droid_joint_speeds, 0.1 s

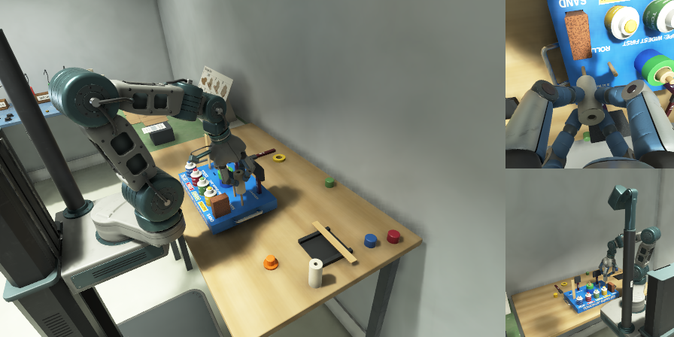R joints 53 -71 -22 141 -2 45 -20, 417 -44 161, 26 10 -96, 75 61 26, 27, tips 0 -23 158, 22 0 157, 0 24 158, -23 0 158. Torso joints 572. Base. Camera 132 -776 676, 35 77 -53, 88 -46 -8

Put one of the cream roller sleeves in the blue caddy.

[0.20, -0.25, 0.18, -0.03, 0.02, -0.16, 0.03, 0.92, 0.000, 0.000, 0.000, 0.000, 0.000, 0.000, 0.000, 0.000, 0.000, 0.000, 0.000, -0.010, 0.001, 0.000, 0.000, 0.00]
